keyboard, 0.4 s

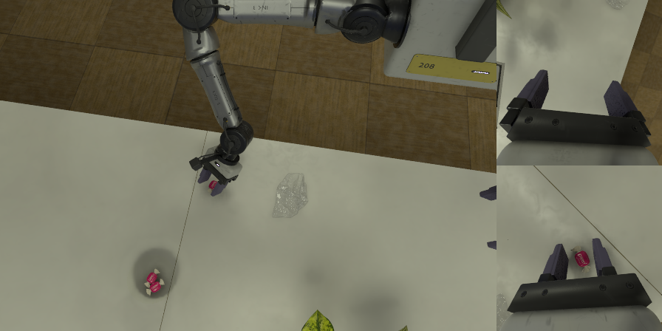R -106 1130 473, -44 79 -43, -70 0 71, 43. L 491 845 277, -52 85 5, 7 -2 100, 94. Base. Camera 1160, 0 91 43, 100 0 0

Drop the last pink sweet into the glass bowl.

R> f6 x40
